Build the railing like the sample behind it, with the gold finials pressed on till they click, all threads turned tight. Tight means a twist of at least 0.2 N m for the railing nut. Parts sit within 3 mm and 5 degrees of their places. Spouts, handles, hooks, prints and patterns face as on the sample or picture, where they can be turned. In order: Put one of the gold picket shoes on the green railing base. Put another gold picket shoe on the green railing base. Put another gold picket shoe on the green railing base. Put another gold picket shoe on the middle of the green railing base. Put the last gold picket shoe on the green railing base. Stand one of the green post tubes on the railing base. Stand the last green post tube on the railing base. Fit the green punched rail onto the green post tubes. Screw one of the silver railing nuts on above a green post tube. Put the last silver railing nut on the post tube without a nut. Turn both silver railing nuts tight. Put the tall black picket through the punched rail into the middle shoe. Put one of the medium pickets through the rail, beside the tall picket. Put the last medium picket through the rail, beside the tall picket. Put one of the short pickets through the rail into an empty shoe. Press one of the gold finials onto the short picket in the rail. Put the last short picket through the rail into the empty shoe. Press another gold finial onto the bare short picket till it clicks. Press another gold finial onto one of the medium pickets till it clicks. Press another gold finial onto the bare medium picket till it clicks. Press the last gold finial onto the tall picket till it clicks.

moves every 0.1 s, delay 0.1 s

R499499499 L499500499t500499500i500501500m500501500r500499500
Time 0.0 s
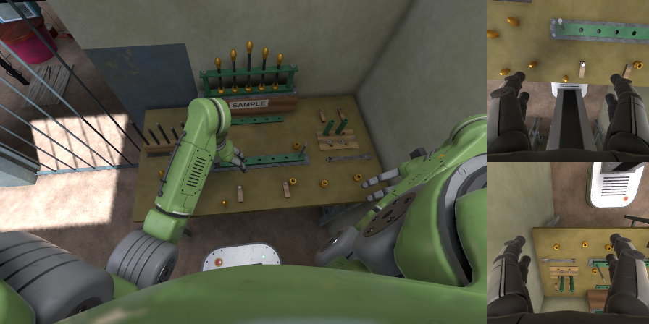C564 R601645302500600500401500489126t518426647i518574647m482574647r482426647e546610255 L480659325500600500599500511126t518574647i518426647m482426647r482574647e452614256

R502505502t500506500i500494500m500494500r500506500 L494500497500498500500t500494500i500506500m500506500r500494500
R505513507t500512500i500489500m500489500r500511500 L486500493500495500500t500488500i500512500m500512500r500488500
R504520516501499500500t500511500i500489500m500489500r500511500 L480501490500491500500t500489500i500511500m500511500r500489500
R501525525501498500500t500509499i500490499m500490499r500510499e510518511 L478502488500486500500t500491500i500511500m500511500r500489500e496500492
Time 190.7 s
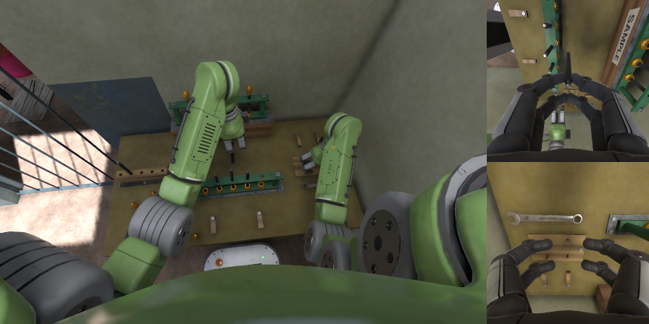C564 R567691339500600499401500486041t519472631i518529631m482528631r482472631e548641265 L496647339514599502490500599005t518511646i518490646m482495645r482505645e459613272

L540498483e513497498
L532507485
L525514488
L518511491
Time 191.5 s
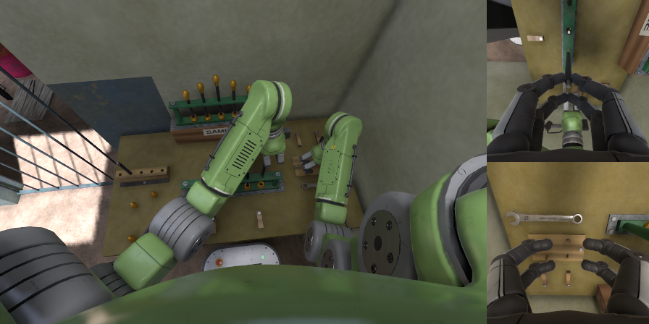C564 R567691339500600499401500486041t519472631i518529631m482528631r482472631e548641265 L520650330514599502490500599005t518511646i518490646m482495645r482505645e467615271

hold
hold
hold
L499505499
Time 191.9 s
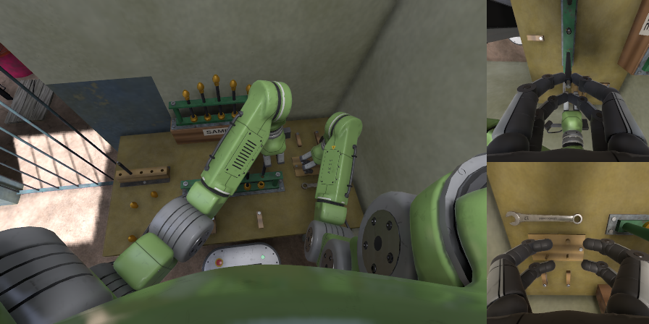C564 R567691339500600499401500486041t519472631i518529631m482528631r482472631e548641265 L520650330515599502490500599005t518511646i518490646m482495645r482505645e467615271

L498510499
L498511499
L498509499
L499508498
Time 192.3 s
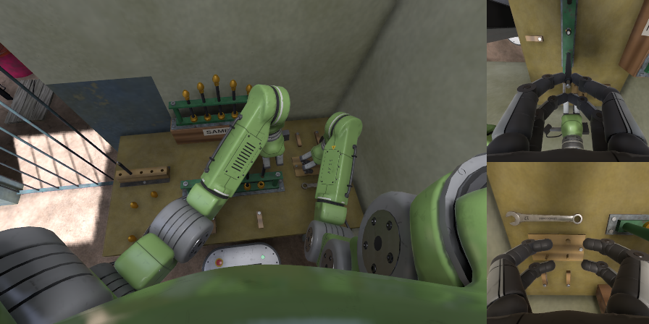C564 R567691339500600499401500486041t519472631i518529631m482528631r482472631e548641265 L520654330515599501490500599005t518511646i518490646m482495645r482505645e467617270

L499508498
L499505499
hold
hold
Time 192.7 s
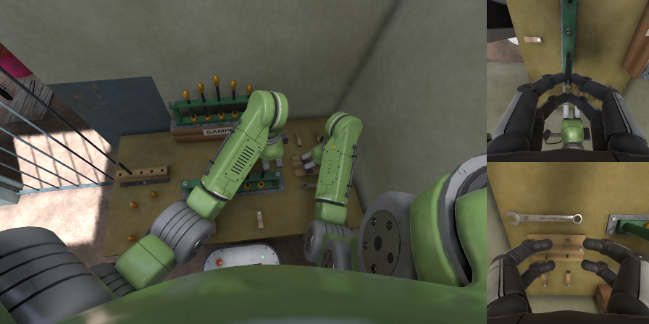C564 R567691339500600499401500486041t519472631i518529631m482528631r482472631e548641265 L520658330515599502490500599005t518511646i518490646m482495645r482505645e466619270

hold
hold
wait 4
L499509498
L499519498
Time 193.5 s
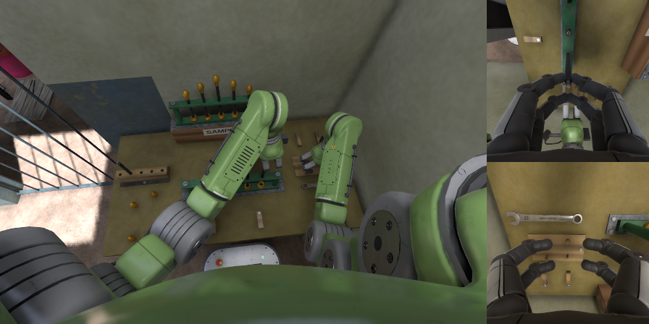C564 R567691339500600499401500486041t519472631i518529631m482528631r482472631e548641265 L520658330515599502490500599005t518511646i518490646m482495645r482505645e466619270

L499527499
L500531499
L499527499
L499518499
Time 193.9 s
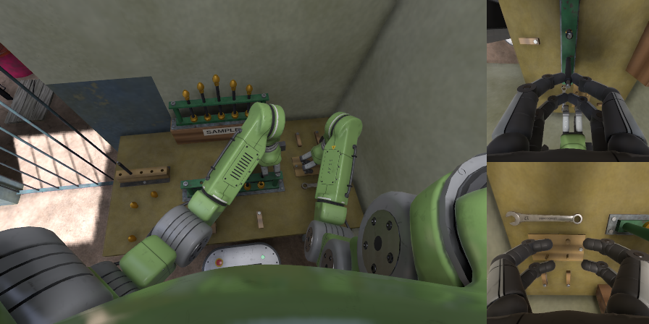C564 R567691339500600499401500486041t519472631i518529631m482528631r482472631e548641265 L520669330514599501490500599005t518511646i518490646m482495645r482505645e466623268

L499508499
hold
hold
L499505499
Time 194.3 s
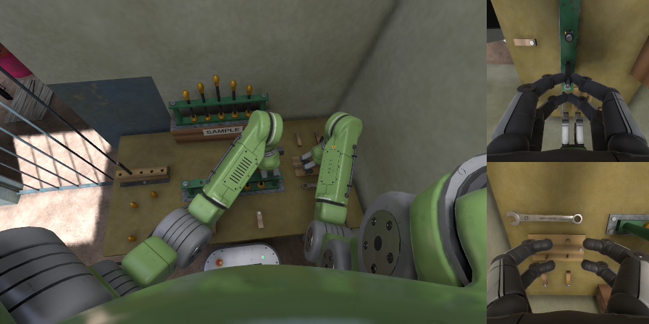C564 R567691339500600499401500486041t519472631i518529631m482528631r482472631e548641265 L520674330515599501490500599005t518511646i518490646m482495645r482505645e465625268

L499512499
L499514499
L499514499
L499513498
